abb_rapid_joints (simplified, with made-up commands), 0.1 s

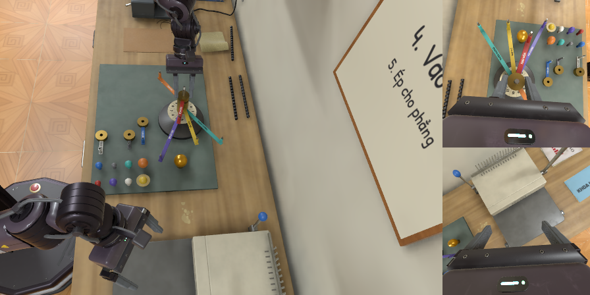R joints 20 6 -21 100 -1 -91 28, 597 -125 281, 47 -5 -88, -10 -99 1, 110. L joints 71 61 -98 61 -51 31 -154, 535 408 161, 17 -47 -87, -94 -35 0, 36. Torso joints 900. Base. Camera 672 -252 984, 3 52 -85, 96 22 16
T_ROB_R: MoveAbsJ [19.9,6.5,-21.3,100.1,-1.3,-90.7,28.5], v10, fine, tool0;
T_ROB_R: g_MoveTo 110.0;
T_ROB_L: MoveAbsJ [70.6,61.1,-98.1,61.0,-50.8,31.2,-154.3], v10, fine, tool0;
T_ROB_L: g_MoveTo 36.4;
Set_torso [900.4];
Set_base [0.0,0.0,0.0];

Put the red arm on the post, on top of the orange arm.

T_ROB_R: MoveAbsJ [19.8,6.5,-21.3,100.2,-1.2,-90.7,28.5], v10, fine, tool0;
T_ROB_L: MoveAbsJ [69.1,60.5,-98.0,60.3,-49.1,31.3,-154.3], v80, fine, tool0;
T_ROB_L: g_MoveTo 52.4;
Set_base [0.1,-0.1,0.0];
